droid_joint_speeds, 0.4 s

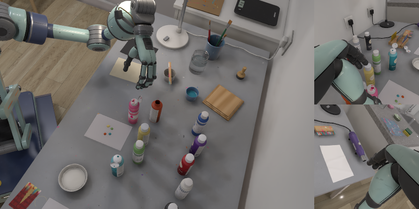R joints 110 15 -85 87 -107 90 -109, 589 18 1038, 0 0 -100, 100 0 0, 96, tips 15 -12 123, 21 106 124, 4 106 125, -13 107 122. L joints 3 63 58 96 84 -105 12, 368 595 1011, 17 -42 -89, -97 -22 -8, 74, tips 15 -4 125, 21 -93 126, 4 -92 125, -12 -93 122. Torso joints 260. Camera 898 395 1722, -47 28 -83, 35 93 11

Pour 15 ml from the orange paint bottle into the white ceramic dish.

[0.00, 0.00, 0.00, 0.00, 0.00, 0.00, 0.00, 0.00, 0.000, 0.000, 0.000, 0.000, 0.000, 0.000, 0.000, 0.000, 0.000, 0.000, 0.000, 0.000, 0.11, 0.00, 0.05, -0.99, 0.03, 0.15, -0.37, 0.21, 0.000, 0.000, 0.000, 0.000, 0.000, 0.000, 0.000, 0.000, 0.000, 0.000, 0.000, 0.000, 0.000]
